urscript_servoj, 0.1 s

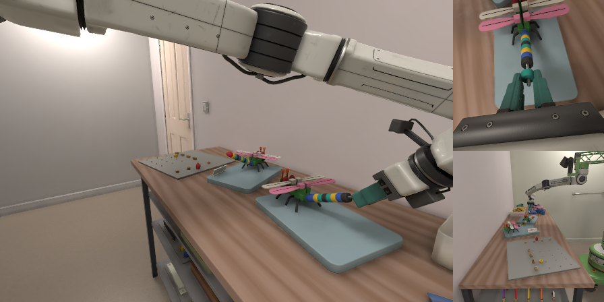R joints -16 85 111 54 -67 -103 45, 907 26 125, -7 71 -70, 100 10 0, 20. Torso joints 515. Base. Camera 518 -273 325, 27 93 -23, 96 -28 -1
servoj([-0.2710, 1.4861, 1.9362, 0.9351, -1.1610, -1.7914, 0.7800])
rq_move(200)
set_torso([0.515])
set_base([0.000, 0.000, 0.0000])

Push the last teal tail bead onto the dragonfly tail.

servoj([-0.2694, 1.4858, 1.9355, 0.9321, -1.1608, -1.7920, 0.7821])
rq_move(165)
set_base([0.000, 0.000, 0.0004])
